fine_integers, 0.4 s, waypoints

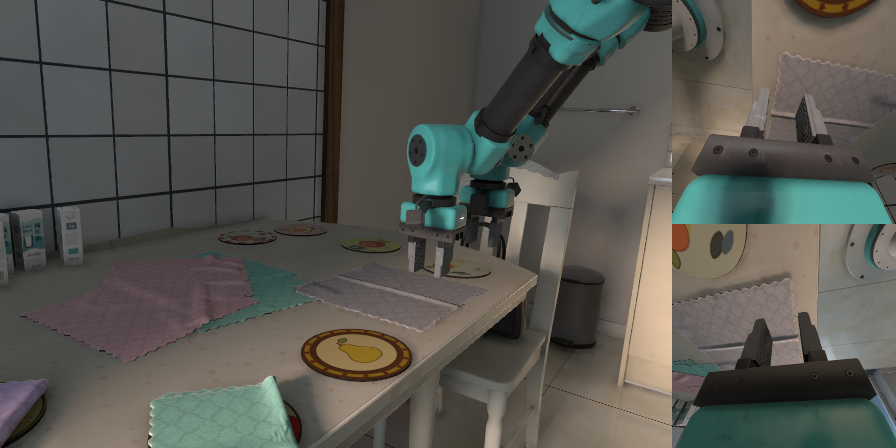R 608 -260 112, 1 0 -100, -97 24 -1, 35. L 663 -23 108, 0 0 -100, 97 -23 0, 35. Camera 496 779 340, 38 -90 -20, -92 -39 3
60803,-26038,11211,-19255,24710,-70,3501,66282,-2289,10800,24634,19495,27,3500

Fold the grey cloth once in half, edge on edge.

60034,-25787,1483,-19010,24955,-37,3501,66136,-1889,1501,24888,19181,18,3500
